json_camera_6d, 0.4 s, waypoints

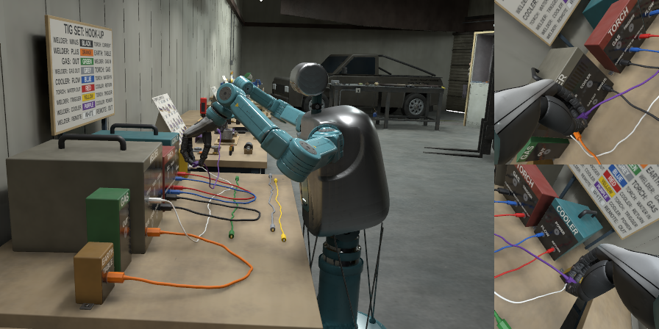R -127 -154 2117, -6 96 27, -98 0 -21, 9, tips 15 33 124, 24 57 125, 7 57 125. L -153 -10 1445, -5 99 10, 97 7 -22, 9, tips 15 -33 124, 24 -56 125, 7 -57 125. Base. Camera 1324, 3 -98 -21
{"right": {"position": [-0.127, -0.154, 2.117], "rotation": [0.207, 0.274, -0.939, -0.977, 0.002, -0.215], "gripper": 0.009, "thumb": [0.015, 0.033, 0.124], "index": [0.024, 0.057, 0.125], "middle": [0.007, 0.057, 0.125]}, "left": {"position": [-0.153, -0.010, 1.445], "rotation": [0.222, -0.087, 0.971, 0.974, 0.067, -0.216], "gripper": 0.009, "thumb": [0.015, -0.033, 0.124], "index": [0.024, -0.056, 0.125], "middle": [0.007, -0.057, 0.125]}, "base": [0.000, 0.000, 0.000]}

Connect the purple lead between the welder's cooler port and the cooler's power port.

{"right": {"position": [-0.136, -0.144, 2.062], "rotation": [0.601, 0.250, -0.759, -0.796, 0.092, -0.599], "gripper": 0.000, "thumb": [0.017, 0.052, 0.117], "index": [0.022, 0.048, 0.122], "middle": [0.006, 0.048, 0.121]}, "left": {"position": [-0.159, -0.019, 1.474], "rotation": [0.610, 0.004, 0.793, 0.790, 0.087, -0.608], "gripper": 0.000, "thumb": [0.018, -0.053, 0.117], "index": [0.022, -0.046, 0.122], "middle": [0.006, -0.049, 0.121]}, "base": [0.000, 0.000, 0.000]}
